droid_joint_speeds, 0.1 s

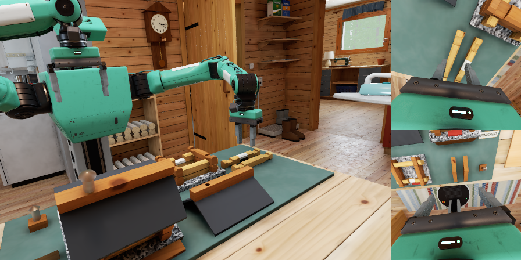R joints 122 36 -92 107 -61 98 -107, 485 -125 1102, 0 0 -100, 0 -100 0, 110. L joints 105 50 -111 88 100 -81 -50, 647 355 873, -1 0 -100, -100 -9 1, 46. Torso joints 516. Camera 1182 -295 1151, -76 60 -26, 63 77 -8

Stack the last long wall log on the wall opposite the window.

[0.00, 0.00, 0.00, 0.00, 0.00, 0.00, 0.00, 0.00, -0.17, 0.04, 0.04, -0.18, -0.03, 0.11, -0.67, 0.58, 0.003]
